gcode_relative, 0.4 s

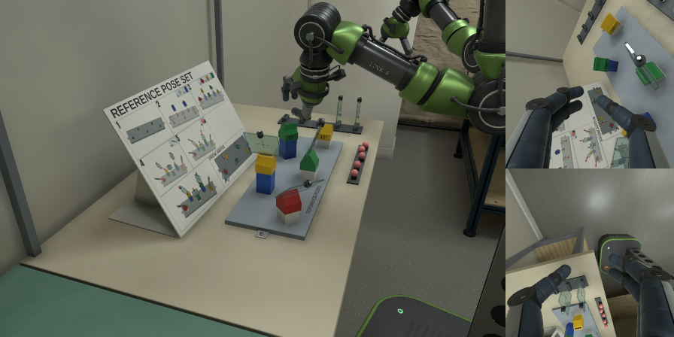R 397 -412 181, -4 9 -99, -99 -10 3, 54, tips 0 -36 145, 12 35 146, -12 35 146. L 423 198 215, 61 -50 -62, -55 29 -78, 19, tips 0 19 146, 12 -17 147, -12 -17 147. Base. Camera -48 1041 550, 51 -72 -47, -82 -57 0

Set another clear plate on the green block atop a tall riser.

T1 G91 G1 X0.0 Y0.0 Z0.0 A0.0 B0.0 C0.0 S54.6
T2 G91 G1 X23.9 Y-95.0 Z-11.9 A-2.1 B7.3 C8.4 S19.6
